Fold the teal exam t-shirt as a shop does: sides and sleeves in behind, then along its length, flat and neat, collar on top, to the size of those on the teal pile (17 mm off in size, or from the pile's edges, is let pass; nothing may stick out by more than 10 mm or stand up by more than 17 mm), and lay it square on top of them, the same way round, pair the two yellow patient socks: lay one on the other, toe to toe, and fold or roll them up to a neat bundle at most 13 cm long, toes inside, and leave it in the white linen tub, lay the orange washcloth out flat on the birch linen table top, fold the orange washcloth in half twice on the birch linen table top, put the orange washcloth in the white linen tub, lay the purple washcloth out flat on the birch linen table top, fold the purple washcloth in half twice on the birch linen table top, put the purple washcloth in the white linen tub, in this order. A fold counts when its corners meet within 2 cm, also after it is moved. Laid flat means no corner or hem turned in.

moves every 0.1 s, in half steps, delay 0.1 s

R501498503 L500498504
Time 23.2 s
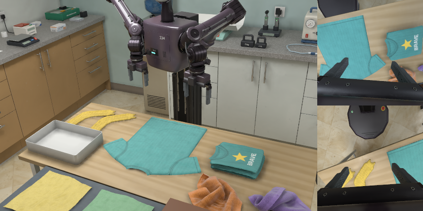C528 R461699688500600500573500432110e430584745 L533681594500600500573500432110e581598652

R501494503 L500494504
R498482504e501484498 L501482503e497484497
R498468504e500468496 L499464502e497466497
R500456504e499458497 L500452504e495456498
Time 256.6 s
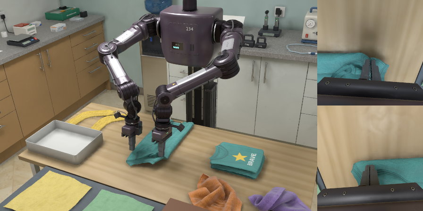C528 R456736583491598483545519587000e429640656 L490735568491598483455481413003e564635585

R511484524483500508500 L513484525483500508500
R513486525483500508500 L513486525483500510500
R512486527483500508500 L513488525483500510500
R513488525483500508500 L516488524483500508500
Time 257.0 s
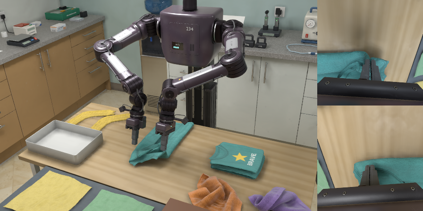C528 R459732588485594471544533584000e424640662 L493732573484594471457467416003e571634583

R513492525485500509500 L514490523484500506500
R512492523488500508500 L512494523486500507500e504498500
R511494520489500506500 L510496522489500506500
R510496517489500504500 L510496517489500504500
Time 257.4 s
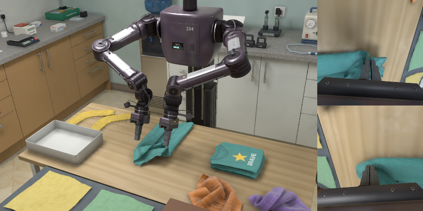C528 R461730593479589460541545579000e421640666 L496730578479589460459455421003e574634583

R506498511 L507498509
R502500505499500502500 L502498505497500501500
hold
hold
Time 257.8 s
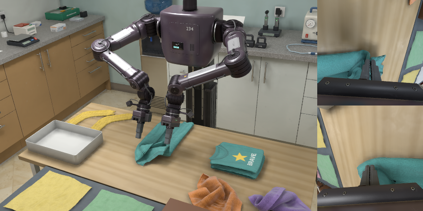C528 R462730596477587456540549577000e420641667 L497729581477587456460450423003e574634583

hold
L502498501
hold
R502498501
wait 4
B494500500
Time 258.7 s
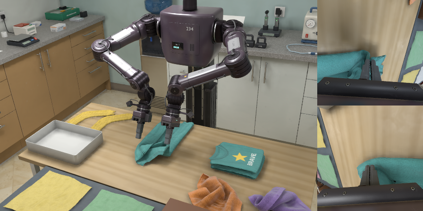C528 R462730596477587456540549577000e420641667 L497729580477587456460450423003e574634583

B483500500
B469500500
B457501500
B448501500
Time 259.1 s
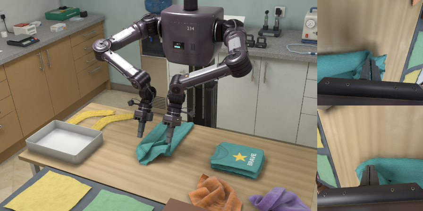C528 R465730601477587457540549578000e423641673 L500730586477587456460451423003e578634589

B442501501
B439501501
B441501500
B447500500
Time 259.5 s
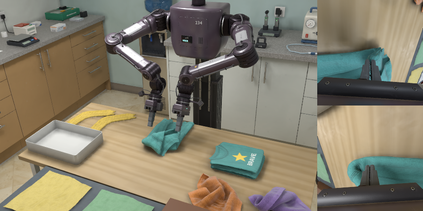C528 R478729624477587456540549577000e435641695 L512729609477587456460450423003e589634611

B455500500
B465501500
B478501500
B492500501
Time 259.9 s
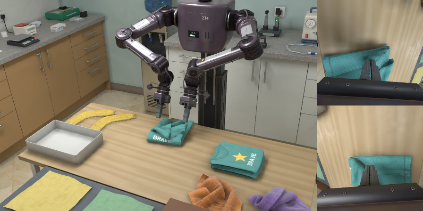C528 R487729643477587456540549577000e445641713 L522729628477587455460450423003e599634629

hold
hold
hold
hold
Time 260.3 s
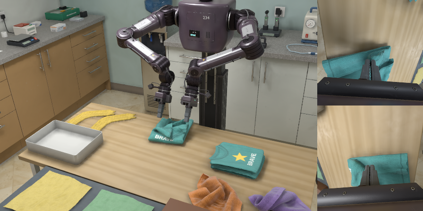C528 R488730643478587457540549578000e446641715 L522730628477587456460451423003e600634631

hold
hold
hold
hold
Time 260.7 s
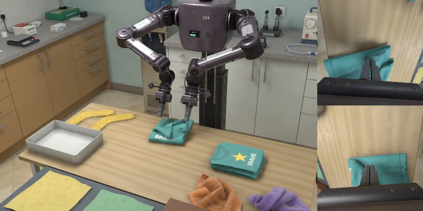C528 R488729644477587456540549577000e446641715 L523729629477587456460450423003e600634631

hold
hold
hold
hold
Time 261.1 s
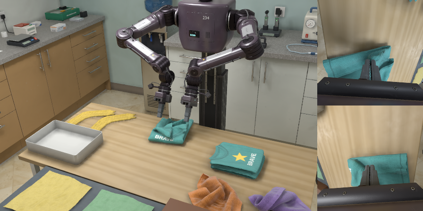C528 R488730644477587456540549577000e446641715 L523730629477587456460450423003e600634631

hold
hold
B503500500
B509500500
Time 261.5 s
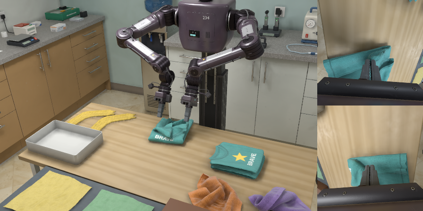C528 R488730644477587456540549577000e446641715 L523729629477587456460450423003e600634631

B517500500
B525500500
B532500500
B538500501
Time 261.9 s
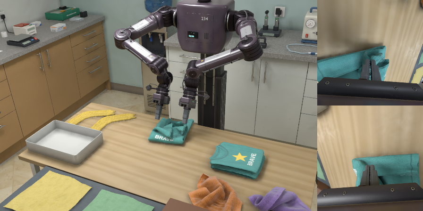C528 R484730636477587456540549577000e443641709 L519729621477587455460450423003e597634625

B542500501
B544500500
B545500500
B544500501
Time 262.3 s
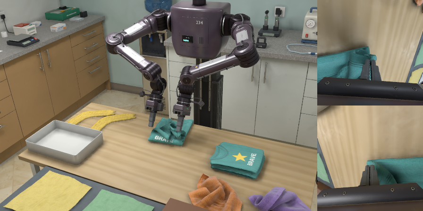C528 R476730619477587456540549578000e435641693 L510730604477587456460450423003e589634609

B543500501
B540500500
B535500500
B529500500
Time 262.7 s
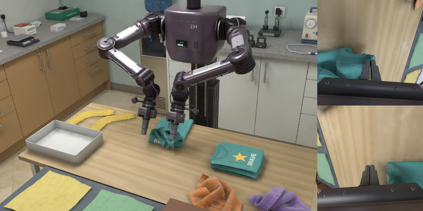C528 R468730602478587456540549578000e426641675 L502730587477587456460450423003e581634592

B522500500
B514500500
B506500500
hold
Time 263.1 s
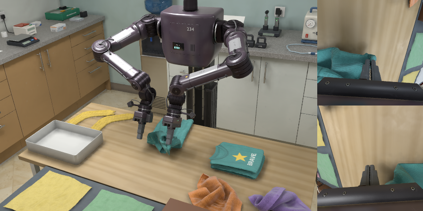C528 R464730594478587456540549578000e422641666 L499730580477587456460450423003e576634583

hold
hold
hold
hold
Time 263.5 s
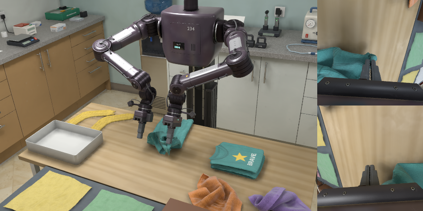C528 R464730595477587456539549577000e421641666 L499729580477587455460450423003e576634583

hold
hold
hold
hold
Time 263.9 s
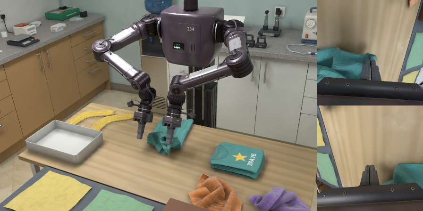C528 R464730595478587456540549578000e421641666 L499729580477587456460450423003e576634583

hold
hold
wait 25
R497496503503500499532 L500500496503500499500
R492494503506500496500 L496500489505500498500
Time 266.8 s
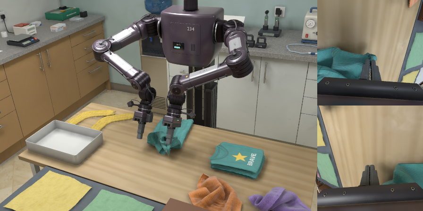C528 R464730595478587456540549578000e421641666 L499729580477587456460450423003e576634583

R488492503508500497500 L494500484508500497500
R488492503509500495500 L494502484509500495500
R485492504509502495500 L495504482511500494500
R482492505511502494500 L495504482511502494500
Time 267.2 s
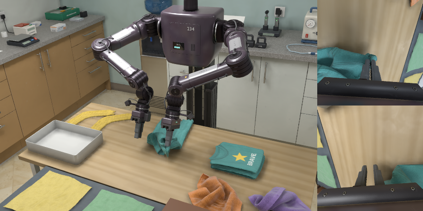C528 R462729595480590461541543580023e420639667 L497730576480590461459456420003e575634583

R482492505511500494500 L494504480511502494500
R482492505511500494500 L492504479511500494500
R482492507513500495500 L492506479513500495500
R482492505514500493500 L492508479514500493500
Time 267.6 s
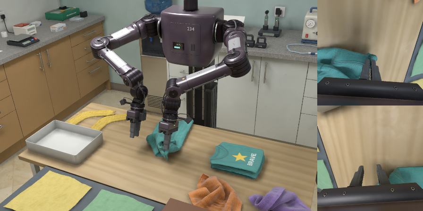C528 R457727596484594469543535583032e419638668 L496731572484594469457465417003e573634583

R482494505514500493500 L494508478514500493500
R482494507514500493500 L494510480514500493500
R483494508517500492500 L494512480514500493500
R484494506517500492500 L495514482515500491500
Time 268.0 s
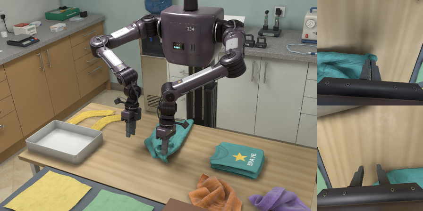C528 R453726597489597480545523586032e419636668 L494734566489597480455477414003e569635584

R487496505514500493500 L494516484517500492500
R486496507514502493500 L494518484514500493500
R488496508514500493500e510490482 L497518486511500494500
R491496507511500494500e511486481 L497516488511500494500
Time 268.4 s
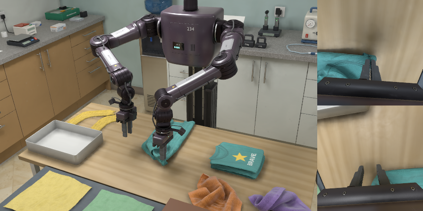C528 R449725598496600491546510588032e420635667 L492738562495600491454490412003e560637586

R491496505509500495500e510486482 L498514490511500494500
R493496506508500497500e509490484 L501512494509500495500
R496496505505500498500e507494488 L502504496
Re506500492
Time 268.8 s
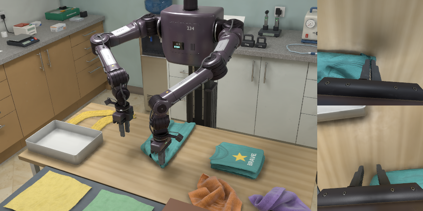C528 R447725599500600499546501589032e421632664 L491741560500600500454500411003e551640591

R504498502
hold
hold
hold
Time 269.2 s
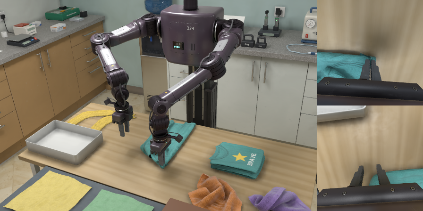C528 R447725599500600500546500589032e421632664 L491741559500600500454500411003e550640591

hold
L505490504499500502500
L508482508497500503500
L510476511495500502500
L511474516495500502500
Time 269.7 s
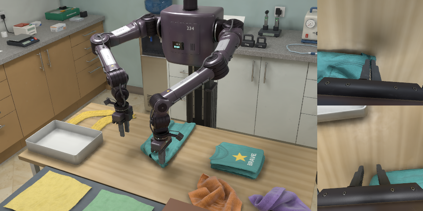C528 R447725599500600500546500589032e421632664 L491739560499600498454497411003e553638590

L514474519495500502500
L517476521494500504500
L519478526493500506500
L521480531491500505500
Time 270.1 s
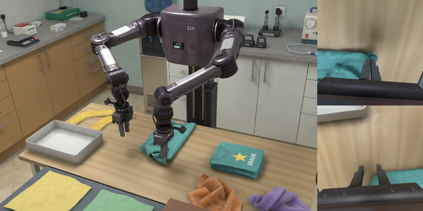C528 R447725599500600500546500589032e421632664 L494734564496600493454492412003e561635586

L524482539489500504500
L528482547489500506500e542488490
L530484552489500506500
L531486553489500506500
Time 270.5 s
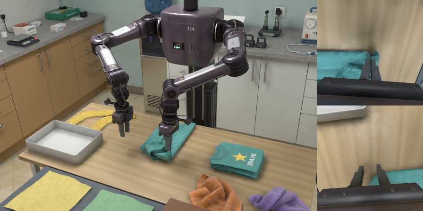C528 R447725599500600500546500589032e421632664 L499730573492598484455482413003e572633583

L530490552491504507500
L530496550491508505500
L529498550491512505500
L529500550493516506500
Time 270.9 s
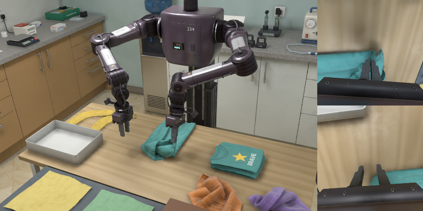C528 R447725599500600500546500589032e421632664 L506728584486596478452474416003e580632582

L529500550494516504500
L527498549494516504500e519496502
L526498546494516504500
L525498543494516504500
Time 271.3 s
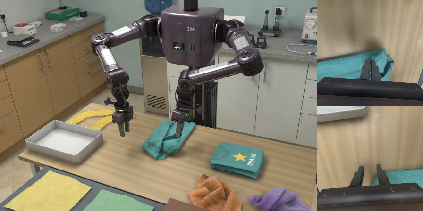C528 R447725599500600500546500589032e421632664 L512728594480595475443468424003e587632582

L523500543494514504500
L522498540496514505500
L521498537496514505500
L520498535494512504500
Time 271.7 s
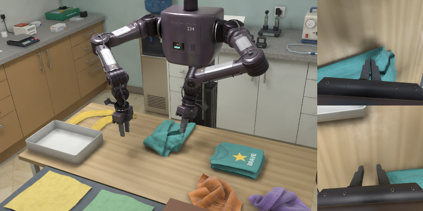C528 R447725599500600500546500589032e421632664 L516728603474593474436463432003e592633583

L518498530496510505500
L515498526497508503500
L509500515
L502500505500502500500
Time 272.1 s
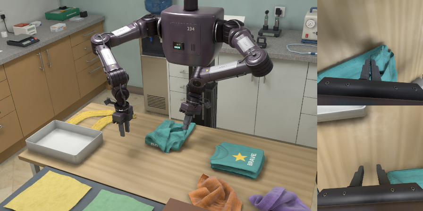C528 R447725599500600500546500589032e421632664 L520728609470591473433459438003e596634584

hold
hold
L501498503
hold
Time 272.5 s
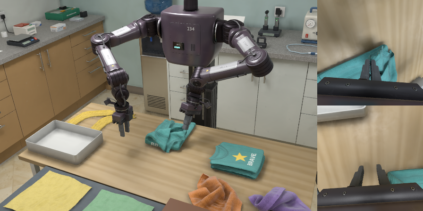C528 R447725599500600500546500589032e421632664 L520728609470592473433460438003e596634584

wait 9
R515500500500490500504
R530500496500480500500
R539498495500474500500
R539498495500474500500e517490475
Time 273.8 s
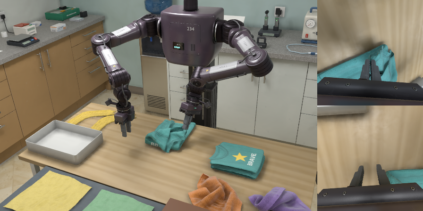C528 R450725599500600500540500592032e422632662 L520728609470592473433460438003e596634584

R539500495500474500500e519492476 Le495492498
R540498493500472500500
R542500494500470500500
R541502496500468500500
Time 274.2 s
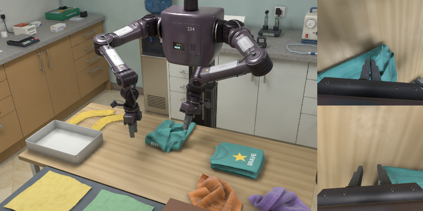C528 R459725597500600500520500598036e426631658 L520728609470592473433460438003e595633583

R542500494498468499500
R542498494498468499500
R539500495499466502500
R537500496499466502500
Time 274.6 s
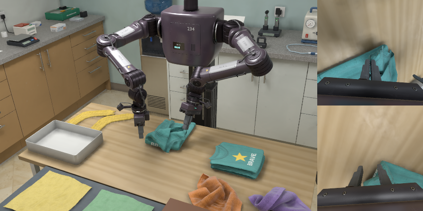C528 R468725595500600500495500600036e430631653 L520728609470592473433460438003e595633583

R537502496500466500500
R537502496500466500500
R535502496500464500500
R532500497500466500500
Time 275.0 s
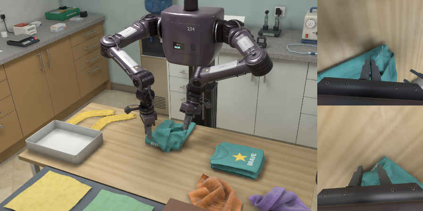C528 R476726594500600500469500595036e435630649 L520728609470592473433460438003e595633583

R531504498500472500500
R532508497500476500500
R532512497500478500500
R531514498498478499500
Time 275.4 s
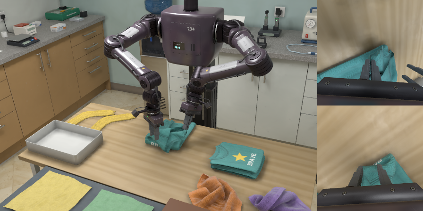C528 R483727592499600500448500585036e440630645 L520728609470592473433460438003e595633583

R527518499498480499500
R524520500500480500500
R520520500500480500500
R513520501500480500500
